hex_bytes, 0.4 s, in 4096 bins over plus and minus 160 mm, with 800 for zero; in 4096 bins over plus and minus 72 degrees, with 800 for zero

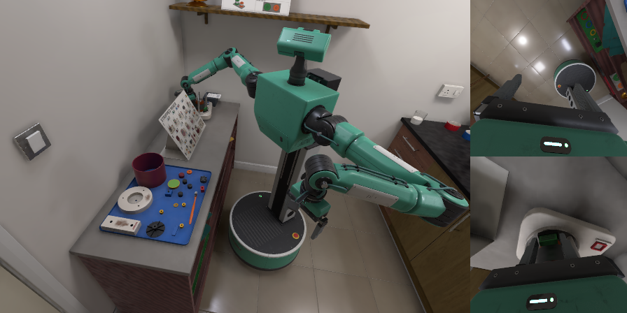R -273 821 1585, 18 98 11, -51 0 86, 45. L 244 586 419, 0 100 0, -53 0 85, 110. Base. Camera 900, 4 63 77, 100 -7 0

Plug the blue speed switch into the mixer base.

76E8004F580080080097E8018047FF800800800000800800800
